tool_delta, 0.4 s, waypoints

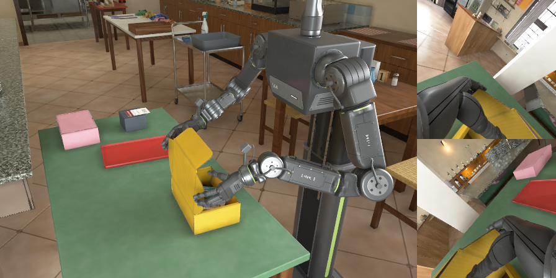R -124 595 1124, -25 27 -93, -88 32 34, 81, tips 13 -11 103, 17 87 105, 3 90 105, -11 90 102, -24 88 86. L -16 598 859, -83 28 48, 39 -32 86, 81, tips 12 10 103, 18 -89 104, 3 -89 105, -10 -91 102, -24 -88 86. Base. Camera 796, 0 46 89, 100 0 0

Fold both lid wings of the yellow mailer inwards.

R485455493500500500500t500500500i501504499m500500500r500500500l500499500 L485544493500500500499t500500500i499499500m501500500r500501500l500500500 B500500500
